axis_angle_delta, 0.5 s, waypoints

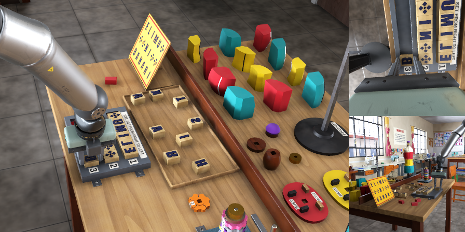R 416 79 819, 1 26 -97, 100 0 1, 35. Base. Camera 277 -789 1643, 30 73 -62, 94 -34 5

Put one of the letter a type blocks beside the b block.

position: 0.0 -0.1 -0.2; rotation: 0.00 0.98 -0.18 0.4; gripper: 5.0
